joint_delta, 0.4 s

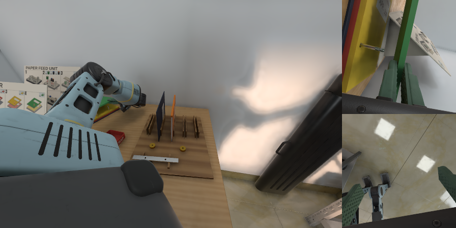R joints 10 127 32 104 123 -85 31, 471 -372 186, 0 0 -100, 0 -100 0, 110. L joints -11 113 -8 69 -118 98 43, 248 844 80, -72 68 -12, -8 8 99, 8. Torso joints 287. Base. Head 56 33. Camera 200 74 408, 47 70 -54, 83 -56 0

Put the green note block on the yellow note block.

L424501545475509483515492 B500500500
